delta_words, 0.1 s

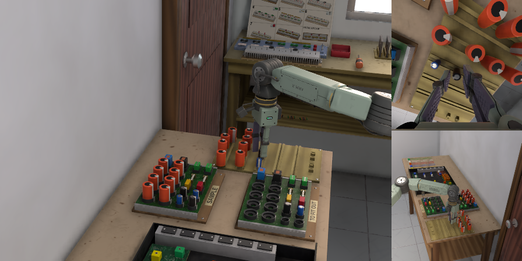R 218 770 1487, 0 100 0, -22 0 97, 28. Base. Camera 809, 1 43 90, 100 -3 0

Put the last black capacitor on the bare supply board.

R right 1 down 7 tipaway 0 B500500500
